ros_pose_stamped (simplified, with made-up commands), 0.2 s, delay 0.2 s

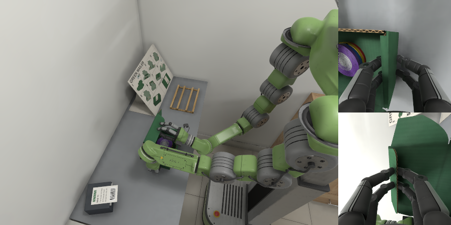R 574 -14 169, 96 -7 25, 25 -2 -97, 0, tips 19 -6 146, 18 7 147, -18 7 146, -18 -6 145. L 559 122 18, -1 -24 -97, 4 97 -24, 4, tips 19 9 146, 18 -10 146, -18 -11 147, -18 8 145. Base. Camera 366 562 1016, 17 -62 -77, -97 -26 -1
right_pose: {position: {x: 0.5744, y: -0.0138, z: 0.1692}, orientation: {x: -0.415, y: 0.449, z: -0.580, w: 0.539}}
right_gripper: {position: 0.0000}
right_thumb: {thumb_x: 0.0187, thumb_y: -0.0056, thumb_z: 0.1456}
right_index: {index_x: 0.0184, index_y: 0.0072, index_z: 0.1467}
right_middle: {middle_x: -0.0184, middle_y: 0.0071, middle_z: 0.1465}
right_ring: {ring_x: -0.0184, ring_y: -0.0059, ring_z: 0.1450}
left_pose: {position: {x: 0.5587, y: 0.1222, z: 0.0177}, orientation: {x: -0.020, y: -0.993, z: 0.119, w: 0.002}}
left_gripper: {position: 0.0036}
left_thumb: {thumb_x: 0.0187, thumb_y: 0.0092, thumb_z: 0.1458}
left_index: {index_x: 0.0184, index_y: -0.0104, index_z: 0.1459}
left_middle: {middle_x: -0.0184, middle_y: -0.0109, middle_z: 0.1469}
left_ring: {ring_x: -0.0184, ring_y: 0.0081, ring_z: 0.1450}
base: {forward: 0.0000, left: 0.0000, turn_left: 0.000}

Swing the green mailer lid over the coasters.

right_pose: {position: {x: 0.5711, y: -0.0149, z: 0.1690}, orientation: {x: -0.433, y: 0.472, z: -0.565, w: 0.520}}
right_thumb: {thumb_x: 0.0188, thumb_y: 0.0064, thumb_z: 0.1397}
right_index: {index_x: 0.0184, index_y: -0.0118, index_z: 0.1367}
right_middle: {middle_x: -0.0184, middle_y: -0.0108, middle_z: 0.1375}
right_ring: {ring_x: -0.0184, ring_y: 0.0101, ring_z: 0.1370}
left_pose: {position: {x: 0.5587, y: 0.1213, z: 0.0189}, orientation: {x: -0.020, y: -0.993, z: 0.120, w: 0.000}}
left_gripper: {position: 0.0000}
left_thumb: {thumb_x: 0.0187, thumb_y: -0.0008, thumb_z: 0.1418}
left_index: {index_x: 0.0184, index_y: 0.0066, index_z: 0.1379}
left_middle: {middle_x: -0.0184, middle_y: 0.0092, middle_z: 0.1379}
left_ring: {ring_x: -0.0184, ring_y: -0.0108, ring_z: 0.1360}
base: {forward: 0.0001, left: 0.0000, turn_left: 0.000}
